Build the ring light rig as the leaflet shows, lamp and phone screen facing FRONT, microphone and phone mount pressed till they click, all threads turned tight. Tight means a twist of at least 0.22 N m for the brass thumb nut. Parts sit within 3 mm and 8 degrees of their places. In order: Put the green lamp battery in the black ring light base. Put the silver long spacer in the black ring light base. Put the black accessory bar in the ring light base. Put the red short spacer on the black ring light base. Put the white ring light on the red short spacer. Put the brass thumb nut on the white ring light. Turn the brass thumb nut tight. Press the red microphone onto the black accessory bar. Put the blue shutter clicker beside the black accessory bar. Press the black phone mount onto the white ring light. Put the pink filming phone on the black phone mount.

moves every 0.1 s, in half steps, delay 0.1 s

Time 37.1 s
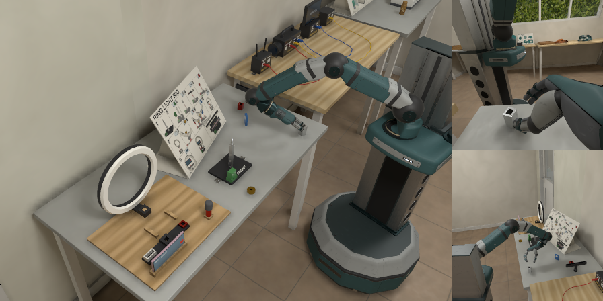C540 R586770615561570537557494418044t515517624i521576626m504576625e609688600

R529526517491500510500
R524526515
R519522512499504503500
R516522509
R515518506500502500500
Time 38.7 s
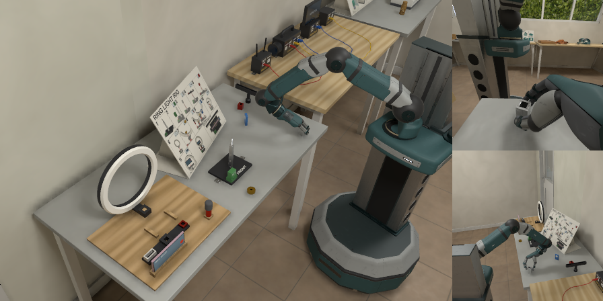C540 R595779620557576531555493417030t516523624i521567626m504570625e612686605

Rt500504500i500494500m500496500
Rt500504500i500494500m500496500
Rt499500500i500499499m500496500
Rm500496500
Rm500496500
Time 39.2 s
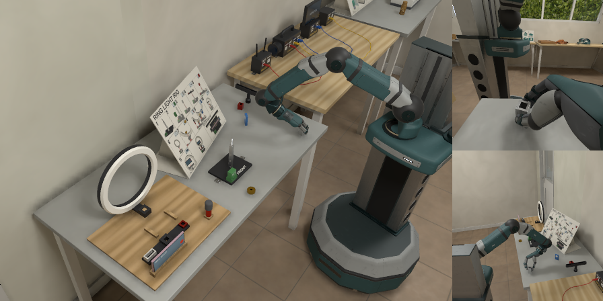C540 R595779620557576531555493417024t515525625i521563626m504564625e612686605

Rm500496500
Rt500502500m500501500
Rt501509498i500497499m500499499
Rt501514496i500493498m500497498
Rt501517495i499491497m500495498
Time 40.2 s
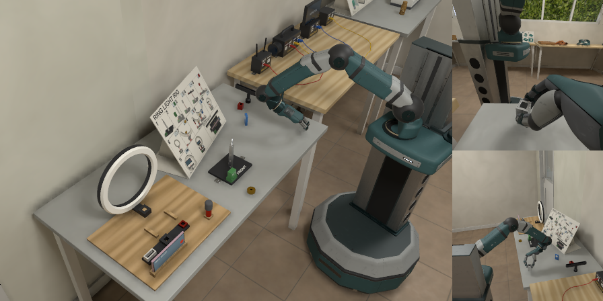C540 R595771620556577531555493417020t515527624i521562625m504562625e614681604

R500482500
hold
hold
B500500506
B500500519
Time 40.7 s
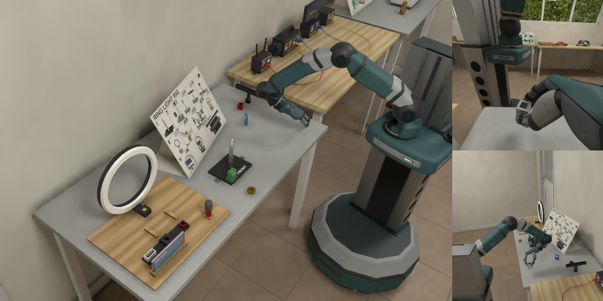C540 R595769620557576531555493417020t515527624i521562625m504562625e615680604

B500500538
B500500552
B500500558
B500500554
B500500542
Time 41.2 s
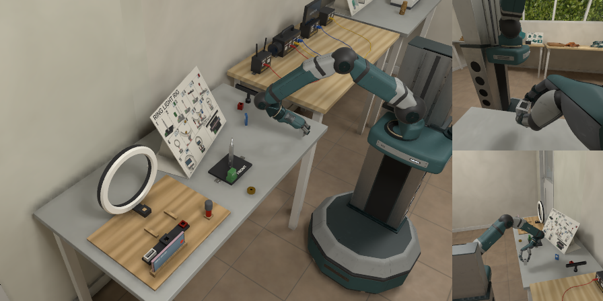C540 R592769603551576540568493427020t515527624i521562625m504562625e614680593

B500500523
B506500506
B518500499
R498500500 B530500500
B535500502
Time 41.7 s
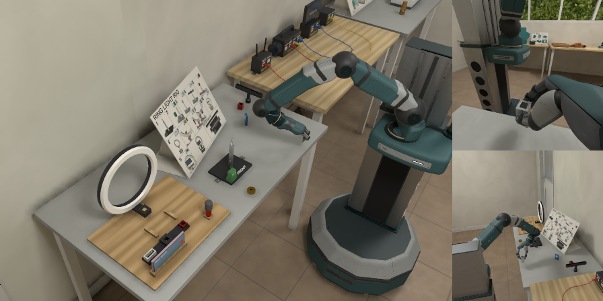C540 R588769594549577542572493431020t515527624i521562625m504562625e612680584

B528500502
hold
hold
hold
hold
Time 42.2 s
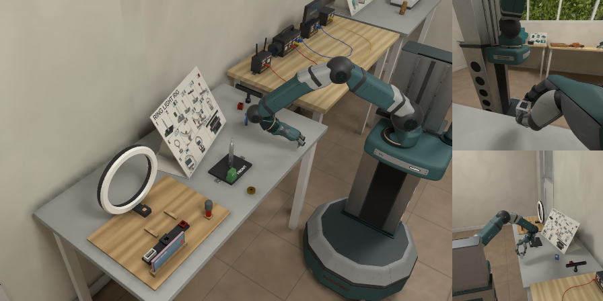C540 R583769586548577543572493431020t515527624i521562625m504562625e606680575

hold
hold
hold
hold
R494496499506504503500
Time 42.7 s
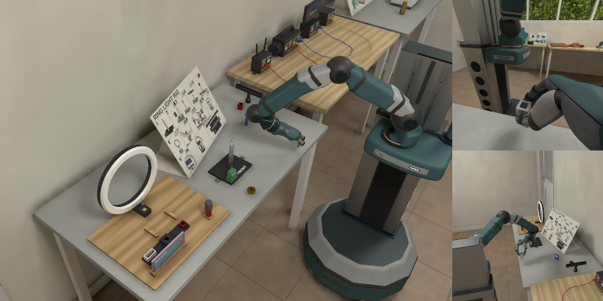C540 R583769586549576542572493431020t515527624i521562625m504562625e606680575

R488494497513508509500t500514496
R481490496520512514500
R477488495524516517500
R475486495526520517500
R473486495526520517500
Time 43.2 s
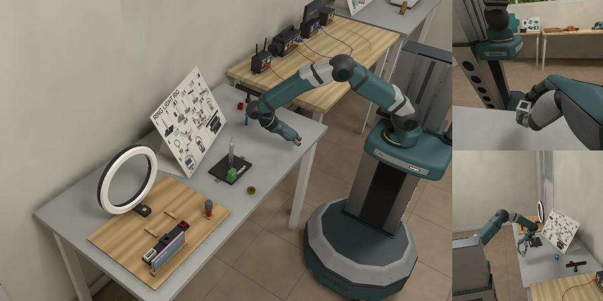C540 R579767586545574550564511424020t514527624i521562625m504562625e607677574

R473486495524522519500
R473486493524522519500
R475486493522522520500
R473486495520524520500
R473486495520526520500
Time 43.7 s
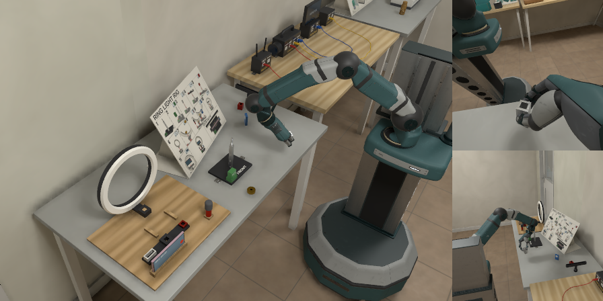C540 R571763584544570557544538419020t514527624i521562625m504562625e610674573

R473488495520526520500
R473486495518526518500
R475486495516526518500
R473486495516528520500
R473486495514528520500
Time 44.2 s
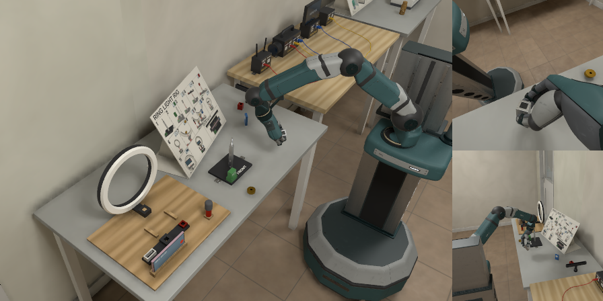C540 R564759582546568557512559420020t514527624i521562625m504562625e613670572

R473486495514528520500
R475486495512530519500
R475486495512530519500
R473486493510530521500
R473486493508530521500
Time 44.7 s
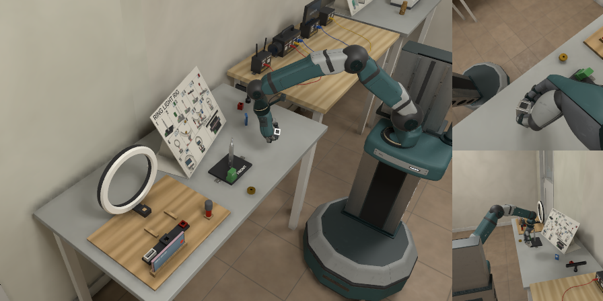C540 R557756581549569553483567428020t514527624i521562625m504562625e615667572

R475484493508530519500
R475484495506530519500
R475486495506532519500
R475484493504532520500
R475484493504532520500
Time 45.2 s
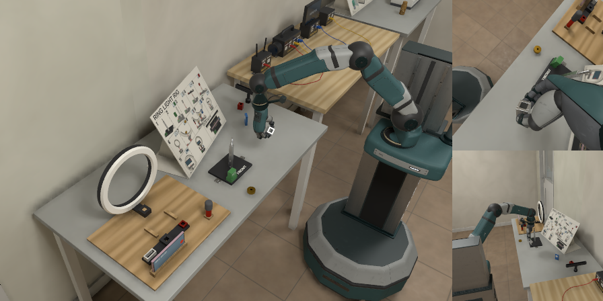C540 R550752579550575543451566442020t514527624i521562625m504562625e618664571

R475486493503530522500t502514497
R475486493501530522500
R477484493500532520500
R475484493498532520500
R477486493498532520500
